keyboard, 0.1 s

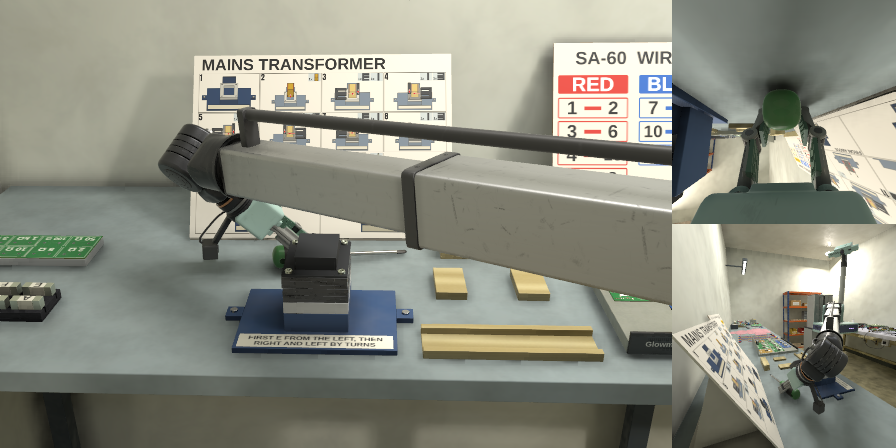R -43 485 972, 69 71 15, -21 0 98, 36. Base. Camera 505, -1 41 91, 100 2 0

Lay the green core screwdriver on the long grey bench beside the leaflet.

> z14
